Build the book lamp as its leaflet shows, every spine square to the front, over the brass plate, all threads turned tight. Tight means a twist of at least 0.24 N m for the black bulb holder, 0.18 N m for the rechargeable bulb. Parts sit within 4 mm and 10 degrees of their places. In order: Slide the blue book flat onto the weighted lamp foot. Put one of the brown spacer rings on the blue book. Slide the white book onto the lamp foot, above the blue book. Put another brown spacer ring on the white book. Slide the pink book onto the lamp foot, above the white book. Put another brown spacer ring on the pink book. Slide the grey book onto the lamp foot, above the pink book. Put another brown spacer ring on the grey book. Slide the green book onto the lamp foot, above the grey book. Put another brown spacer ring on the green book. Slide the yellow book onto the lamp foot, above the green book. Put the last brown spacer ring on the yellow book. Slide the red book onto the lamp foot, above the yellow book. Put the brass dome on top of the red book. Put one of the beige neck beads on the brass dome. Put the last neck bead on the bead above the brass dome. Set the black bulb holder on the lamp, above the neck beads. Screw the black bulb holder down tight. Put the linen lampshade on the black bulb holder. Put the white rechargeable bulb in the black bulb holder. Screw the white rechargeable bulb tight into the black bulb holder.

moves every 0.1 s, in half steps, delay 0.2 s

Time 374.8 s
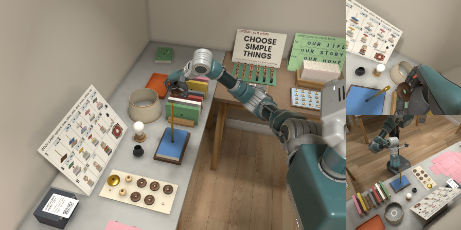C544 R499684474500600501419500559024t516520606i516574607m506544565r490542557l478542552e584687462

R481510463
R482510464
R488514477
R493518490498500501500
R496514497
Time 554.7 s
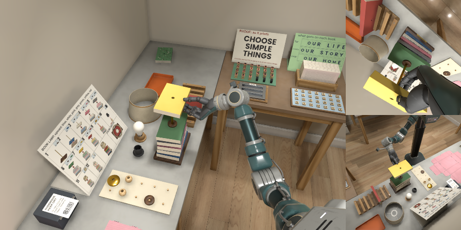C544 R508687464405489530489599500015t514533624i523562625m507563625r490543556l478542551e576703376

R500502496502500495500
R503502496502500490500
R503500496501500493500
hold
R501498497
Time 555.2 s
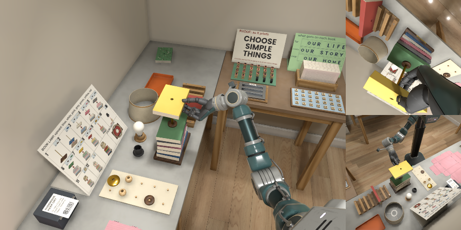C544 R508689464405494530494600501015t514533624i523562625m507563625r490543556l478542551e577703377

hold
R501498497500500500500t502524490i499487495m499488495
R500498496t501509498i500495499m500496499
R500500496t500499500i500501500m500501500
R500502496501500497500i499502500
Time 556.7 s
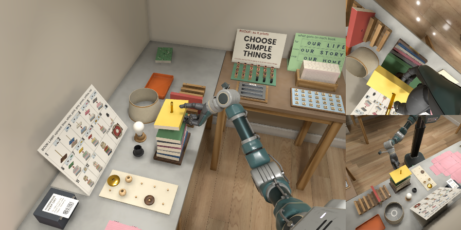C544 R506702464405515529515599496048t515518624i524582625m506582625r490541561l478540556e576700379

R502524495i500495501m500496500r500500502l500500501
R500512496m500497500
Ri500497500r500501501
R501498497i500497500m501500500
hold
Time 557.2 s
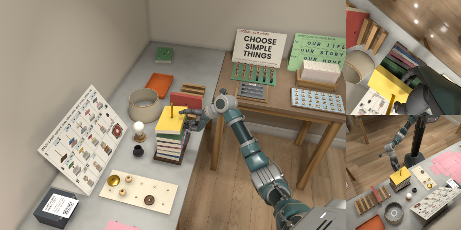C544 R506710464406518528517598495044t515518624i524578625m506577625r490540566l479539560e576702377

Rm500501500
Rm499500500
R501496497m500498500
Ri499497500m500498500
R501496497
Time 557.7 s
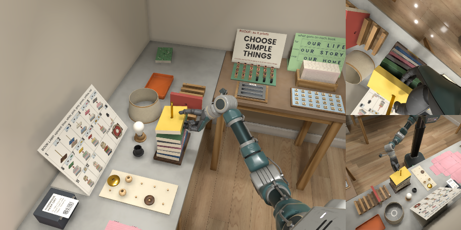C544 R506710464406518529517598495044t515518624i524577626m506577625r490540566l479539560e576702377

R501496497
Ri500497499
hold
R500496496
R501496493
R504500489m500498500
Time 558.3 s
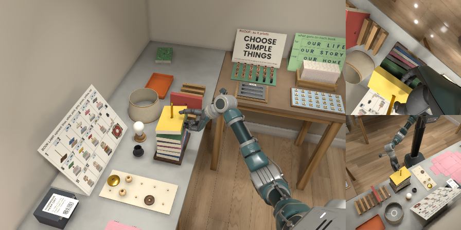C544 R506710464406518528517598495043t515518624i524577625m506576625r490540566l479539560e576702377

R508506489
R513510491
R520510490m500501500
R529502486m500501500
R537492481
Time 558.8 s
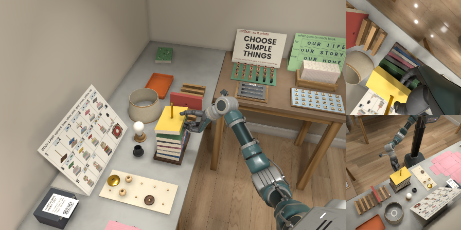C544 R508711463406518529517598495042t515518624i524575625m506574625r490540566l479539560e578704376

R543474478505496497500i500501501
R544456476509488491500e542484503
R529438474513482487500
R502426472516476483500
R475426468520472481500
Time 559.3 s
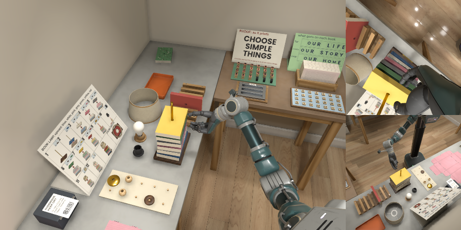C544 R517707459405519526520598499042t515518624i524575626m506576625r490540566l479539560e586704374

R457430464520472478500
R449444461519474479500
R449454461518476482500
R454470463515478486500
R464482469512484487500
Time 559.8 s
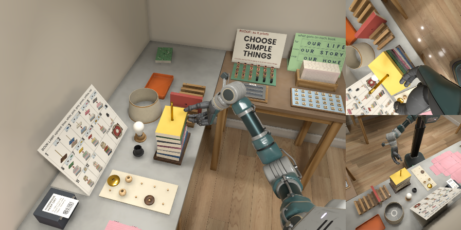C544 R509689449406534507535591522042t515518624i524575626m506576625r490540566l479539560e585693382

R476490479507490492500
R489494488504494496500
R497498495
hold
hold
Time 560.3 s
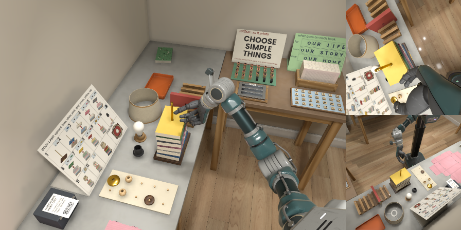C544 R503686444409542500540585534042t515518624i524575626m506576625r490540566l479539560e583690383

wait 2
Rt500497501i500505501m500496498
Rt500488501i497515501m499480487
Rt500478500i495521500m499473471
Rt500476498i494520498m500476457
Rt500482498i494515497m501488469
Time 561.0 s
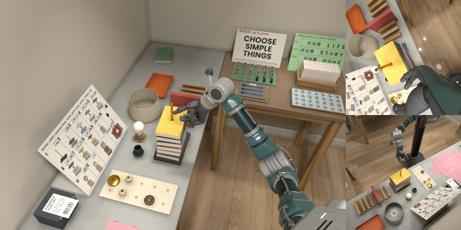C544 R503686444409542500539586534048t515510625i522586627m505561616r490540566l479539560e583690383

Rm501497482
Rm500500493
hold
R499498494t500502501i500493502
R486496485504494496500t500508501i500487501
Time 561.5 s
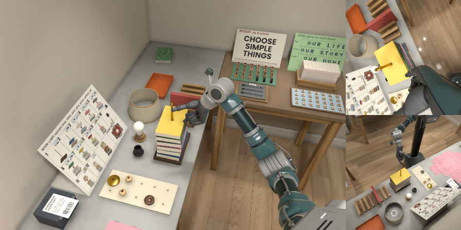C544 R503686444409542500539586534071t515488623i515605624m506544575r490540566l479539560e583690383

R470498472509488491500t500513501i500485498
R454502458514480484500t500513501i500489494
R446510447519476479500i500490486
R443518441520474478500i500495492
R445530440519474479500t500501497i500497492
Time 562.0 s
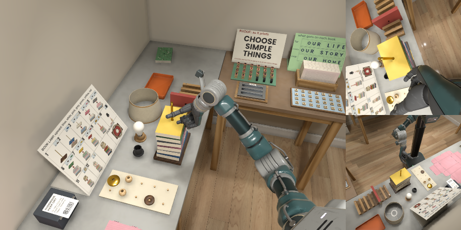C544 R494687436414551493543577546045t515504626i515584618m506544574r490540566l479539560e578690384

R450540440518474478500t500505493i500497495
R454546440520474477500t501510485i501497496
R459554440520472477500t501511491i500498500
R461560441520472477500t500510501i501491497m500500497r500500498l500500498
R467564443517474476500t499498500i500500499m501500500r499500500l501500500
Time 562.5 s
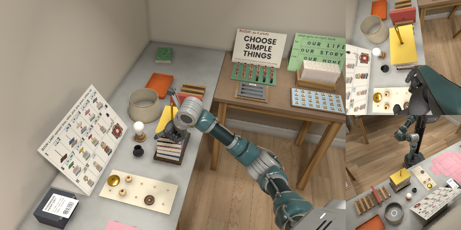C544 R482699421430570485543558569032t516514613i516578609m506544574r490540566l479539560e572692383

R469566444517474476500t499500495i500501499m500500501r500500501
R473568446518474478500t500498492i499505501l500500501e486512494
R475570450518474478500
R478568453517474476500
R481568454517474476500t500499499
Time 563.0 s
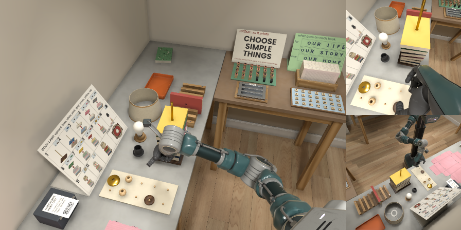C544 R474718407450585483534537586030t516516609i516578608m506544574r490540566l479539560e567696381

R486566458517474476500
R487564462517474476500
R489558465517472476500
R492554471517472476500
R492546475517474476500
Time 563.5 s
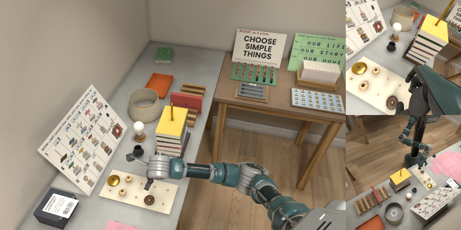C544 R471735398475596488518517597031t516515608i516579608m506544574r490540566l479539560e562700378

R494540479517474476500
R495530485514476479500
R497522490512480483500
R499512494507486487500
R499506494504492491500e492492502
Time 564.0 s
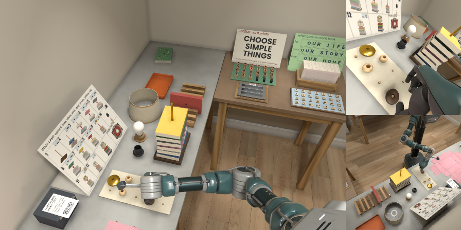C544 R470745394496600498497502600031t516515608i516579608m506544574r490540566l479539560e557701377

R500502496503496496500
hold
hold
hold
R499518498
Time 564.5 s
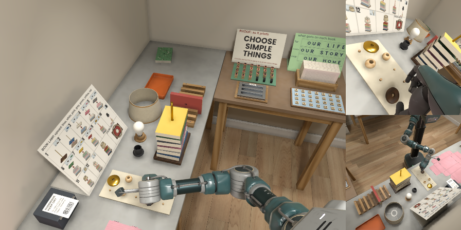C544 R470747393500600500493500600031t516515608i516579608m506544574r490540566l479539560e556701377

R499538498
R501546497
R501540497
R501536497
R501534497
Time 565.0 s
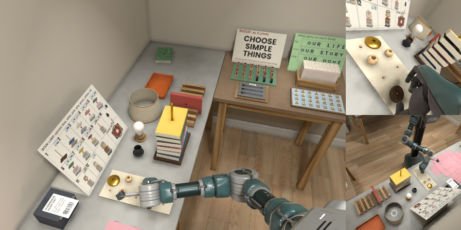C544 R470755394500600500494500600031t516515608i516579608m506544574r490540566l479539560e556703375

R499530498
R501524497
R501514497
hold
hold
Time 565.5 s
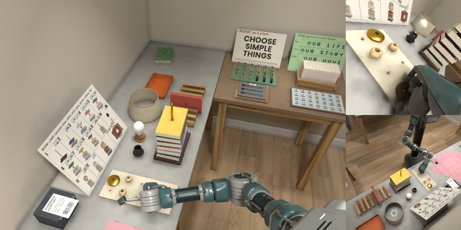C544 R470762394500600500493500600031t516515607i516579608m506544574r490540566l479539560e556706373

R501502497t501505499i501495500
R501500497
hold
Rt500504500i500495500
Rt499500500i500499500
Rt500501499i500497499m500500499r500500499l500500499
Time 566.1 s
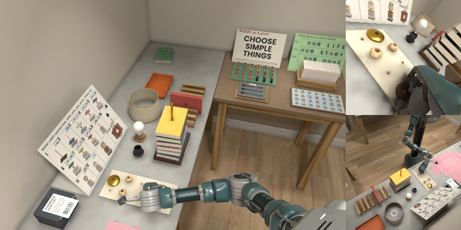C544 R470762394500600500493500600025t517519607i517574608m506544574r490540566l479539560e556706373

R501498497t500503499i500496499m500500497r500500497l501500497
R501488497
R501474497t500504499m500500497r500500497l501500497
R502454499i501496499m500500497r500500497e501482515
R502438499500496500500m500500497l500500498e502474521
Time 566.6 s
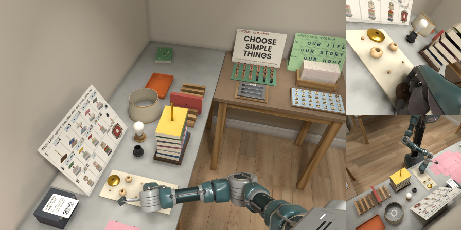C544 R470760393500600500493500600023t516520606i516573608m506544572r490540563l479539557e556705373

R504416500500484500500m500500497r500500497l500500498
R510398502500474500500
R513392504500466500500m501500497r499501498l500501498
R517396507502462499500
R519400511502460499500
